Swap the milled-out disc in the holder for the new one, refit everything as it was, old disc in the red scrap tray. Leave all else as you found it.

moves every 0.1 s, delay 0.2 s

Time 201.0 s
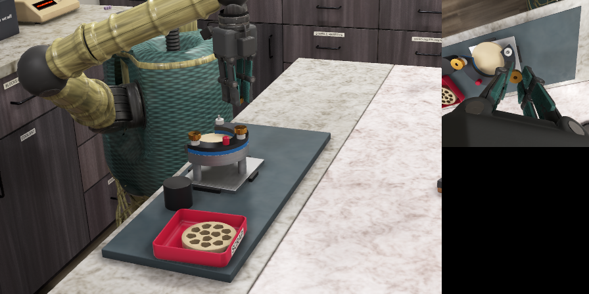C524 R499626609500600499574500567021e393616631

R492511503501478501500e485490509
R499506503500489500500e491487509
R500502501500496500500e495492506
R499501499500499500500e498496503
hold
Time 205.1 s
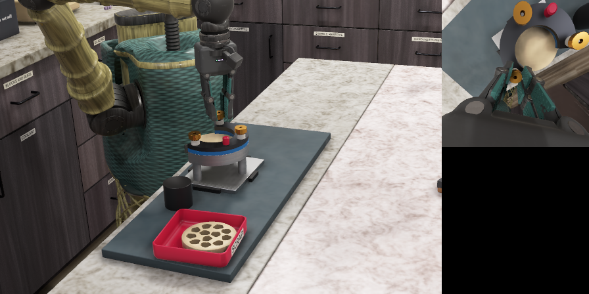C524 R491635610500600500402500480021e387574671

R500499501500553501500e528481531
R500499501500553501500
R500499501500552501500
R500499501500552501500e524489521
R501499501500551501500e512495509
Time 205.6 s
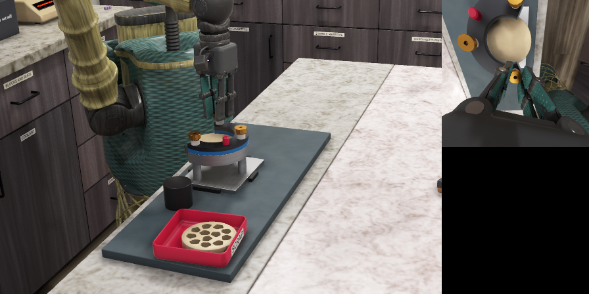C524 R491635610500600500439500579021e402562691

R500499500500551501500e504499502
R500499500500551501500e501500500
R500499500500550501500e501500499
R500499500500535500500e501500499
R500499500500515500500
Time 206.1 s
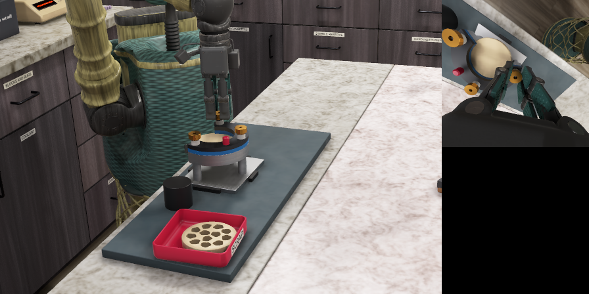C524 R491635610500600500522500598021e405561693

hold
hold
R500499500500500500512
hold
hold
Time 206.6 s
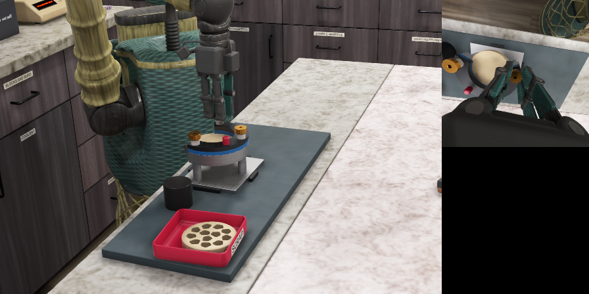C524 R491635610500600500551500586021e405561693

R501500501
R501500501501493500500
R500500501500473500500
R500500499500455500500
R499500499500447500500
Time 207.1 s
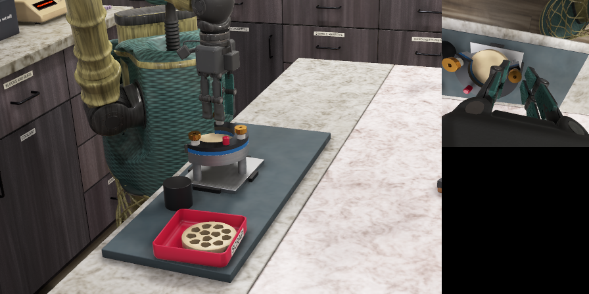C524 R491635611500600500548500588033e404561693

R500500500500446500500
R501500501500447500500
R501500501501448500500e471530460
R500501500501448500500
R499501498500447500500e480527467
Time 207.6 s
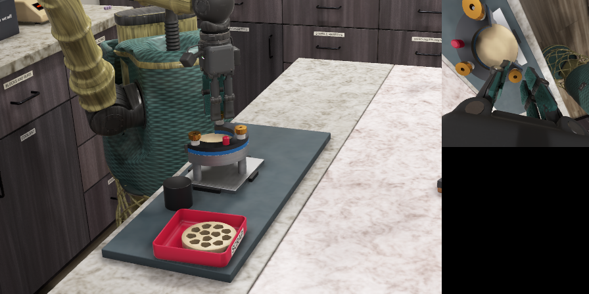C524 R491634611500600499448500585033e388574672

R501499501500446500500
R501500502501446500500
R500501500501446500500
R500501499500447500500
R501500501500450500500e496514487
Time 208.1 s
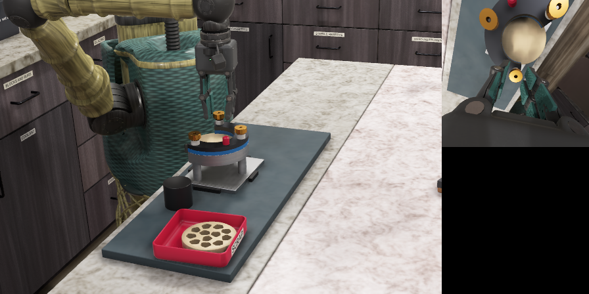C524 R491635611499600500400499501033e380587656

R501500501501454500500
R500500501501452500500
R500500500500449500500
R500500500500447500500
R501500501500446500500
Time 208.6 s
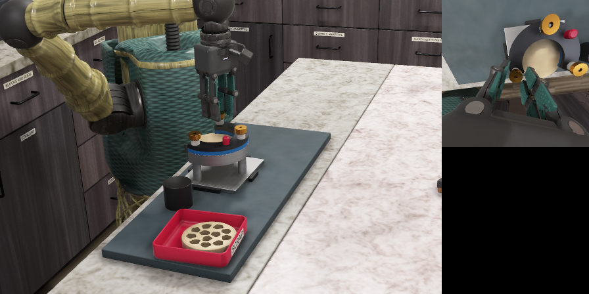C524 R491634611500600500433500426033e379594650

R501501500501446500500
R501501500501446500500
R501500500500446500500
R500499501500446500500
R500500500500447500500
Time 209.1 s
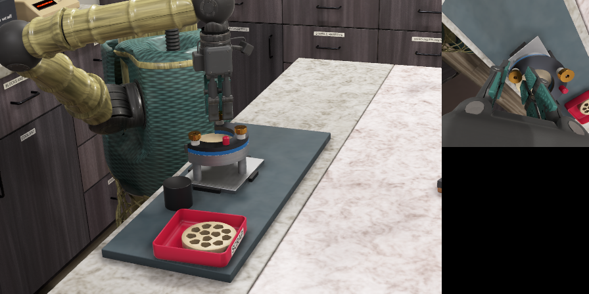C524 R491635610500600500528500404033e378604641

R500501500501446500500
R501500500501445500500
R501500500500446500500
R500500501500447500500
R500500501500446500500e505519488
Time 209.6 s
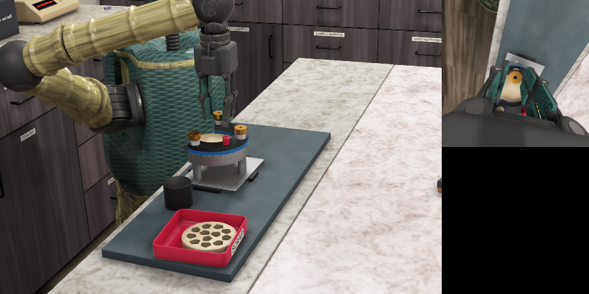C524 R491634610500600500599500484033e379616633

R501500500500446500500
R501501500500446500500
R500500501500446500500
R500500501500446500500
R501500500500462501500
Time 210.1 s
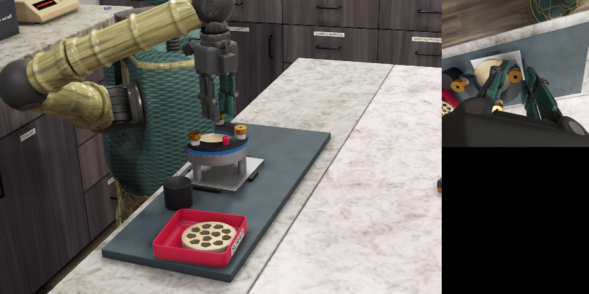C524 R491635610500600500573500569033e381624629

R501500500500484501500
hold
hold
R500500500500501500467
hold
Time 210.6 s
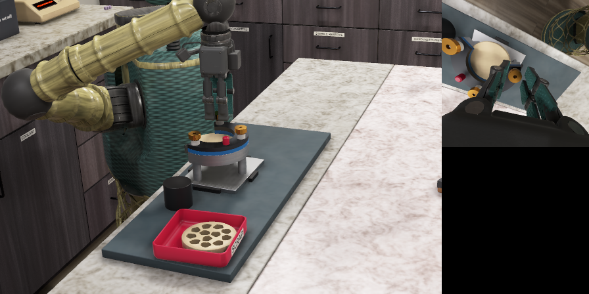C524 R491635611499600500525500597033e383628626

hold
hold
hold
R500500501500515500500
R500500501500536500500e495492505
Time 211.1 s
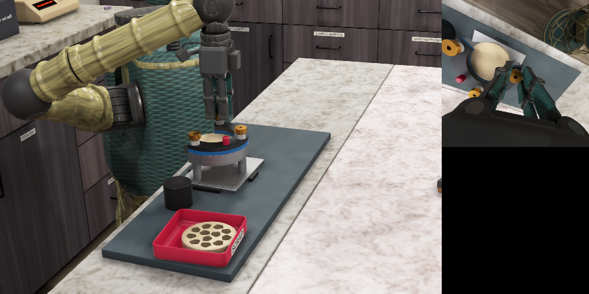C524 R491635610499600500526500597022e383628626

R500500501500549500500
R500500501499554500500
R501500501499554500500
R501500501499555500500e496485509
R501500501499555500500
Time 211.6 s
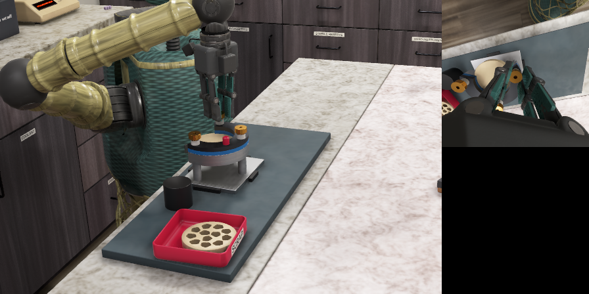C524 R491635610500600500585500552022e381622629

R501500501500554500500
R501500501500555500500
R501500501500554501500
R501500501500554501500
R501500501500554501500
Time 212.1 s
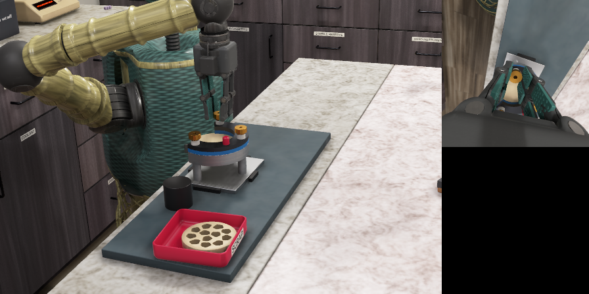C524 R491635610500600500584500445022e378611636

R501500501500554501500
R501500501500554501500e501483513
R501500501500554501500
R501500500500554501500
R501500500500555501500
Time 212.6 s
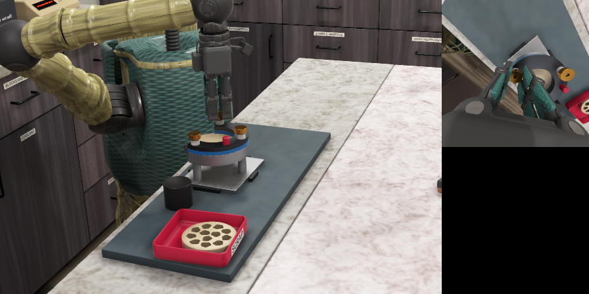C524 R491635610500600500507500400022e377603642

R501500500500554501500
R501499500500554500500
R501499500500554500500
R501499500501555500500
R501499500500554500500
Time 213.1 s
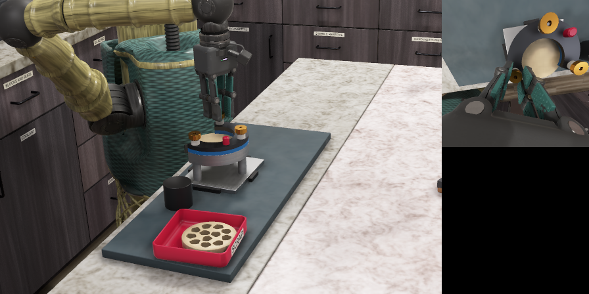C524 R491635611500600499418500442022e378592651

R501499500500554500500
R501499500500554500500
R500499500500554500500
R500499500500554500500
R500499500500554500500
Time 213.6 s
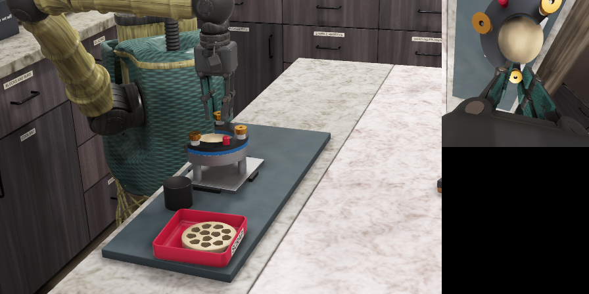C524 R491635611500600500409500541022e383580663

R500499500500554500500
R500499500500554501500
R500499500500554501500
R500499500500554501500
R500499501500553501500
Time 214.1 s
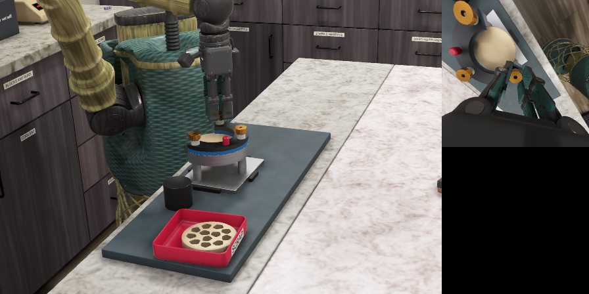C524 R491635610501600500498500600022e394567681

R500499501500540501500e522489520
R500499501500518501500
hold
R500499500500500501500
R500499500500500501511
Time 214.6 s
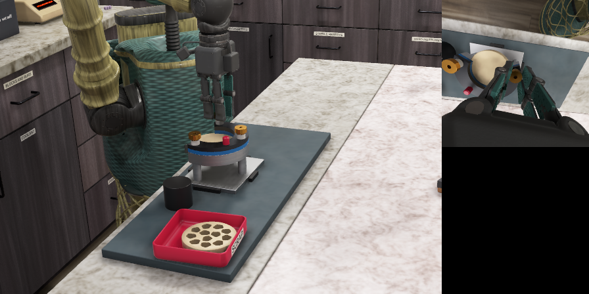C524 R491635610501600500552500586022e402562690

hold
hold
hold
hold
R501500501500485500500
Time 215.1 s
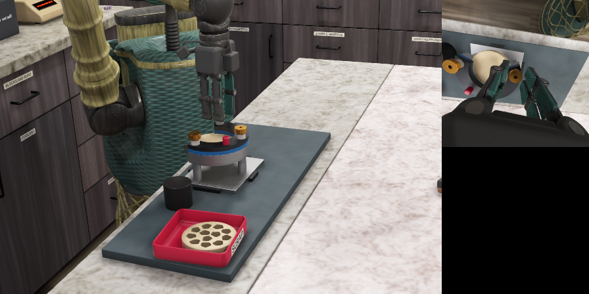C524 R491635610500600500552500586033e402562690

R501500501500463500500
R499500500500450500500
R499501499501447500500
R501501500501447500500e472525463
R501500500500447500500e470531459
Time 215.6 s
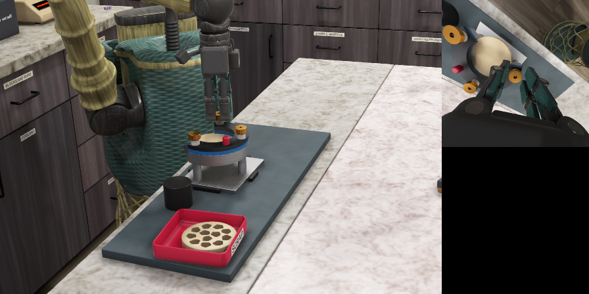C524 R491635610500600499498501600033e395566683

R499500500500448500500
R499500500500447500500
R502500501500446500500
R502500501501446500500
R500501500501448500500
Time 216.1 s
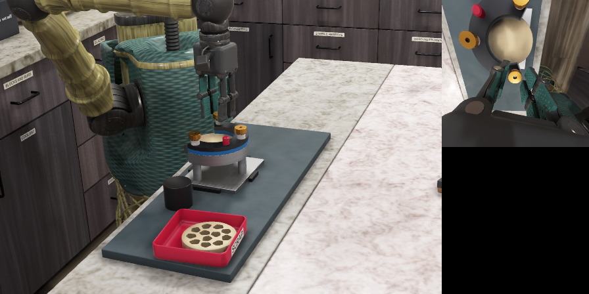C524 R491635611500600499414500552033e383580664

R500500500500452500500
R500500501500453500500e495515486
R501500501500451500500
R500500500501448500500
R500501500501446500500
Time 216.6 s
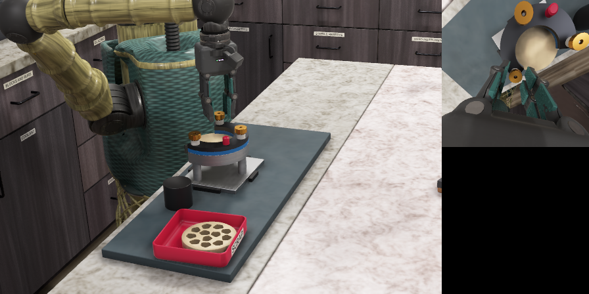C524 R491635611500600499412500452033e379592652

R500501500500446500500
R501500500500446500500
R501500501500446500500
R501500500500446500500
R500500500500446500500
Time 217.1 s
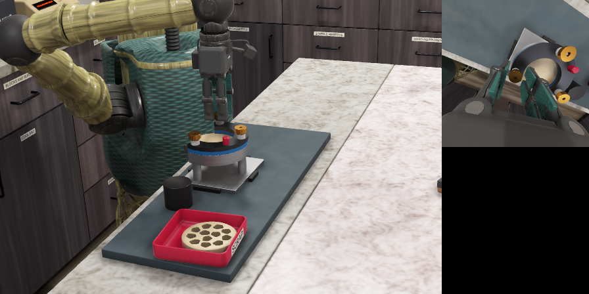C524 R491635611500600500496500400033e378603643

R500500500501446500500
R500500500500446500500
R501500500500446500500
R501500501500446501500
R501501501500446501500
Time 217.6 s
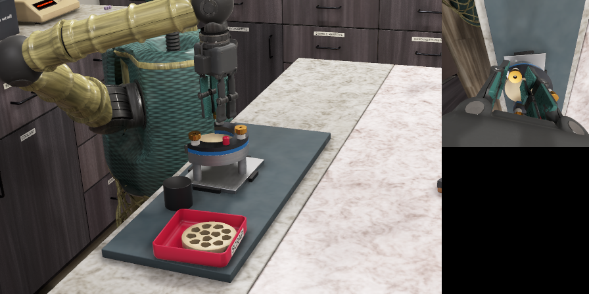C524 R491635610501600500583499445033e378613635

R501501500500446500500e504519487
R500500500500446500500
R500500500500446500500
R501500501500446500500
R501500501500446501500
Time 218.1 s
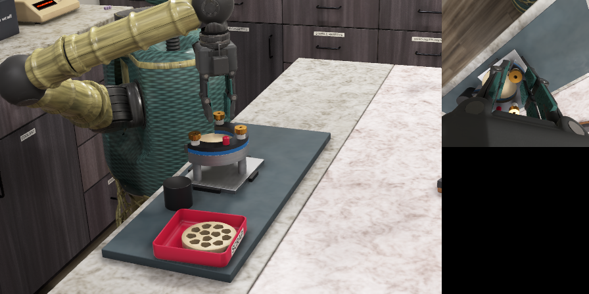C524 R491635610500600500590500543033e380622629

R500500500500447501500e507517490
R500500500500452500500
R500500500500470500500
hold
hold
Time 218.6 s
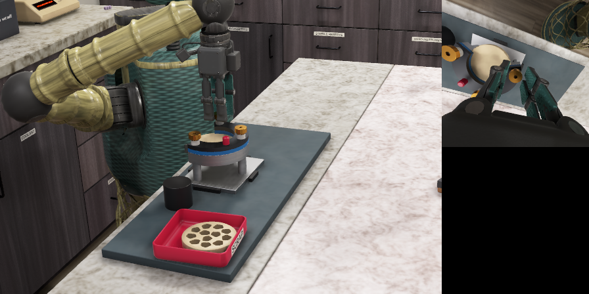C524 R491635610500600500526500596033e383630625

hold
R500500500501500500486
hold
R501500501
hold
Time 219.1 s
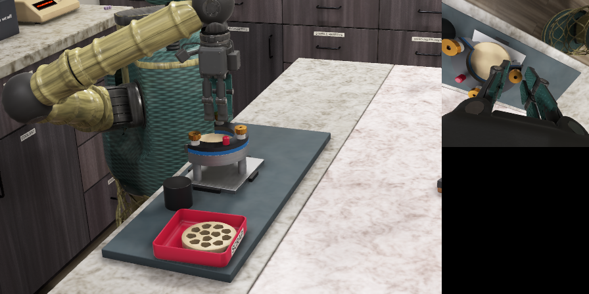C524 R491635610500600500525500597028e383630625

R501500500499504500494
R501500500500523500500
R501500500500543500500
R501500500500551500500
R501500500500553500500
